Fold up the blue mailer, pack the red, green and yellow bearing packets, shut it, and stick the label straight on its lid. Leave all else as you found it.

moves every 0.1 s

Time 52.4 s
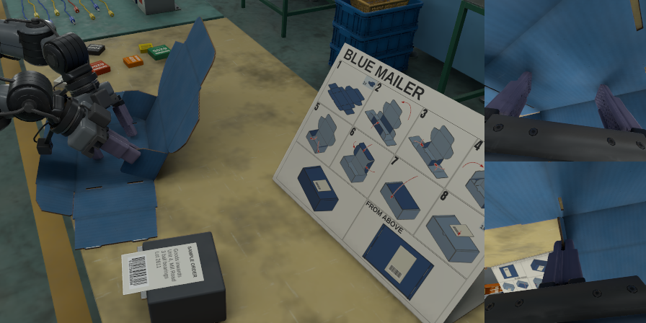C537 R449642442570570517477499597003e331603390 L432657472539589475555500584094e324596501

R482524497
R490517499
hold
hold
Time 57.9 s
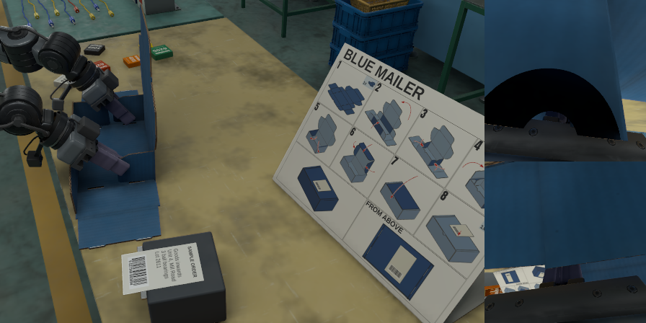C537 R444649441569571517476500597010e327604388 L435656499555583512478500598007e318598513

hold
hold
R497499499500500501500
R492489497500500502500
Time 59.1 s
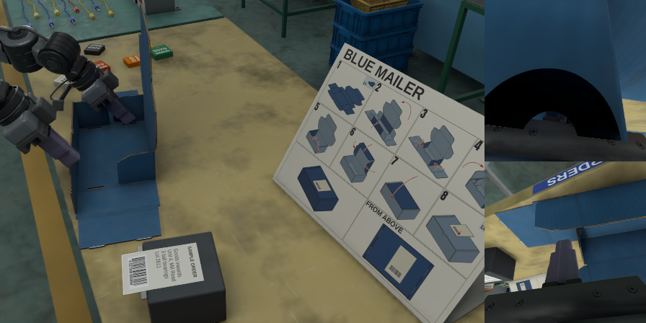C537 R423634428549586512476500597000e319606380 L435656499555583512478500598007e318598513

R472510476497500512500
R482524486497500512500
R496534496497500512500
R515524502498500507500
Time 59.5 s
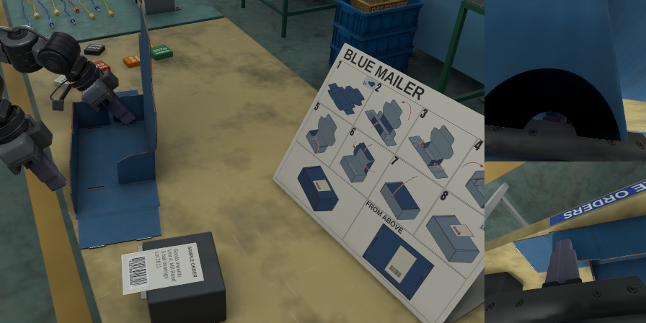C537 R419645423534594509476500597000e316606383 L435656499555583513478500597007e318598513

R528508505499500502500
R531501514
R527500525
R517500534
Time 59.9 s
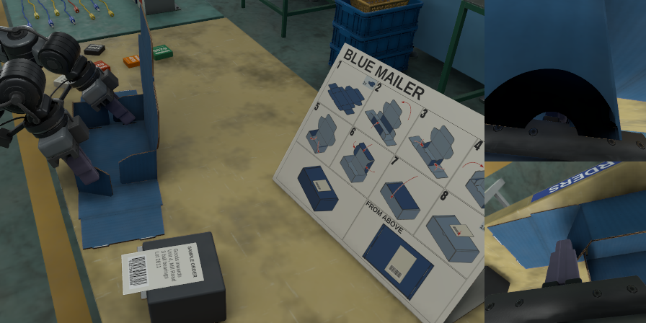C537 R432646431533594508476500597000e330603390 L435656499555583513477500597007e318598513

R505500537
R492501534 L495510500
R483501529
R477501521
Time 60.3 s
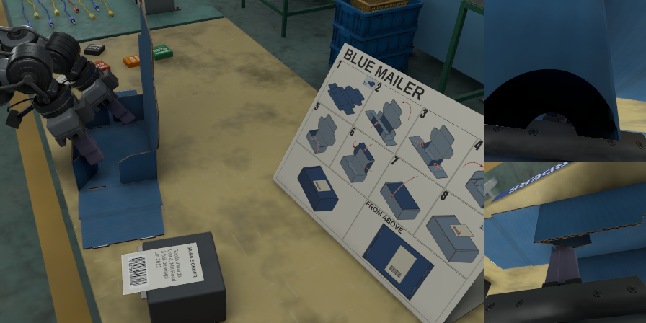C537 R429645446534594508476500597000e334601394 L435656499555583513477500597007e318598513

R475501514
R482502506
R491502501
hold
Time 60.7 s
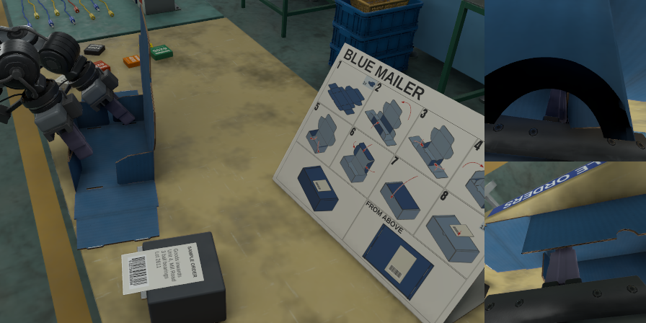C537 R424645448534594508476500597000e332602392 L435656499555583512478500598007e317599513

hold
R497502500
hold
R498499499
R503483498
R510467494501501500500
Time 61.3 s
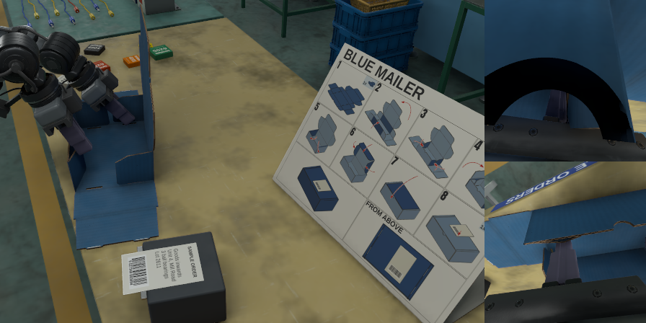C537 R425640448534594509476500597000e333602392 L435656499555583512478500598007e317598513

R516471481502501499500
R517485466502500499500
R517495458502500500500
R517501457502500500500
